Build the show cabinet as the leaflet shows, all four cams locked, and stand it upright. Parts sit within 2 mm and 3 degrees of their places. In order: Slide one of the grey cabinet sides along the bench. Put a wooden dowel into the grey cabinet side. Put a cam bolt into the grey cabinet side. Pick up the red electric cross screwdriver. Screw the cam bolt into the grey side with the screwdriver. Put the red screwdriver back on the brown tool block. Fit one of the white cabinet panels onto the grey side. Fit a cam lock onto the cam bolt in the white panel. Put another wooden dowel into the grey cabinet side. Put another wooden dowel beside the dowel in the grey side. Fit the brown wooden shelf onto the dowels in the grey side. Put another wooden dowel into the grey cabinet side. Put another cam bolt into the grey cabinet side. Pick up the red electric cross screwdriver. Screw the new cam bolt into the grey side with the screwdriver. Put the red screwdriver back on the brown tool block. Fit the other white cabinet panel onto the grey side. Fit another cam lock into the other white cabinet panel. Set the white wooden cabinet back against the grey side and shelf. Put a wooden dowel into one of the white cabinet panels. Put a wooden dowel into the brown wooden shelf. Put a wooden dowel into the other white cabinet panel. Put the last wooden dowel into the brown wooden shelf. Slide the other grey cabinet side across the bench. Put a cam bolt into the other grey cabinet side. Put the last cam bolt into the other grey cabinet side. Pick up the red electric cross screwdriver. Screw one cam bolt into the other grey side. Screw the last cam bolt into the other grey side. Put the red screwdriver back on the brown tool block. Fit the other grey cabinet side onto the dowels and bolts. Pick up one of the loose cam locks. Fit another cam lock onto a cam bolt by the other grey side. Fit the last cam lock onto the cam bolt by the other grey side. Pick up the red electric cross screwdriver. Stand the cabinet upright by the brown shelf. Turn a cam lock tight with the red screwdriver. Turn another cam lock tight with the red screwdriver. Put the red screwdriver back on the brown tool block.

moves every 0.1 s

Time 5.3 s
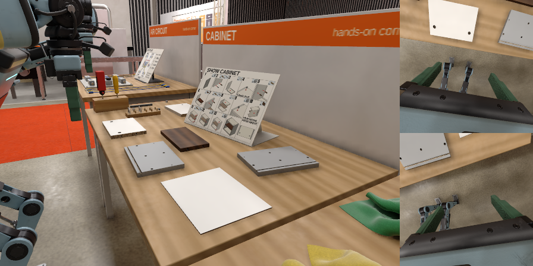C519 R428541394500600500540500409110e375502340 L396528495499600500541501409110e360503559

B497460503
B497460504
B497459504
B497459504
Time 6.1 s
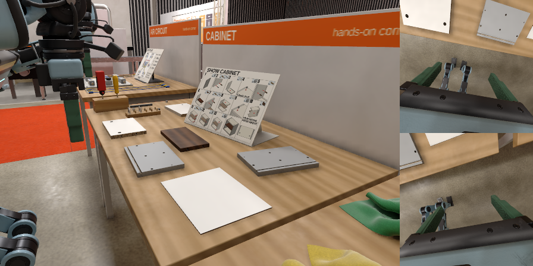C519 R442541363500600500542500409110e390502309 L407528465499600500543501410110e370503527

B497459503
B497460503
B497461504
B497461504
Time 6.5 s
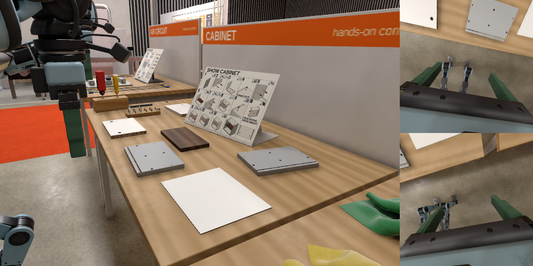C519 R449541349500600500543500410110e397502294 L413528449499600500544501410110e375503511

B497461503
B497462503
B497463503
B497464503
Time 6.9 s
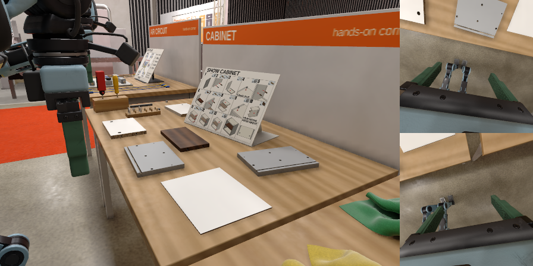C519 R454541336500600500544500410110e405502279 L418528437499600500545501411110e380503497

B497466503
B498467503
B498468503
B498469503
